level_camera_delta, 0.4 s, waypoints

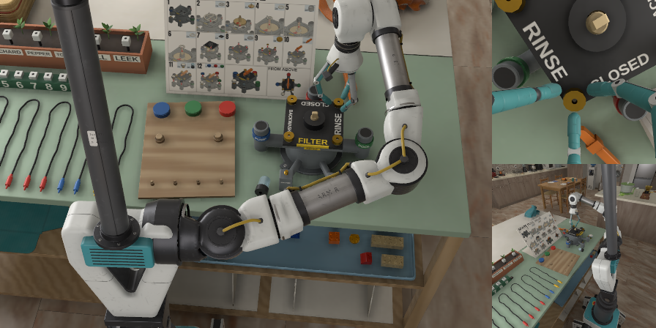R 209 1275 1084, 0 100 0, -40 0 92, 34, tips 0 -23 199, 20 12 199, -20 12 199. Base. Camera 1411, -2 82 57, 100 2 0

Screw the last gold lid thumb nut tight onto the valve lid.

R497498501500415500500t500500500i500500500m501500500 B500500500
